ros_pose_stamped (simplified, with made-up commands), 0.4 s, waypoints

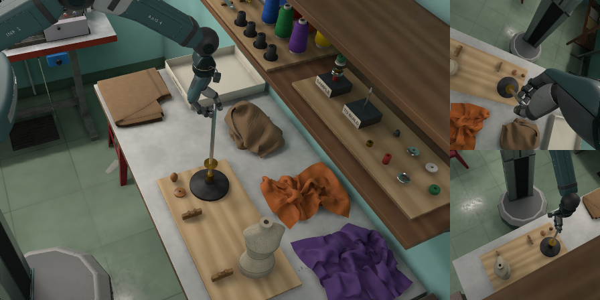R 698 2 377, 59 -12 -80, -78 16 -60, 15, tips 15 28 125, 24 63 126, 6 55 126. Camera 410 -994 1317, 22 65 -73, 97 -25 7
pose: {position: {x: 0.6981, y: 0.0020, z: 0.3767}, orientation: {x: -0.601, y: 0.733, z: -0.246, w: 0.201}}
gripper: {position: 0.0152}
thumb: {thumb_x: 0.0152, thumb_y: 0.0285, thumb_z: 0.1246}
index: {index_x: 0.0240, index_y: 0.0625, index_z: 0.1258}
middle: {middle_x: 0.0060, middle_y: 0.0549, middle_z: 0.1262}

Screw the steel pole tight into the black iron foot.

pose: {position: {x: 0.6998, y: 0.0021, z: 0.3758}, orientation: {x: -0.362, y: 0.877, z: -0.293, w: 0.120}}
gripper: {position: 0.0002}
thumb: {thumb_x: 0.0161, thumb_y: 0.0426, thumb_z: 0.1209}
index: {index_x: 0.0230, index_y: 0.0545, index_z: 0.1238}
middle: {middle_x: 0.0060, middle_y: 0.0485, middle_z: 0.1226}
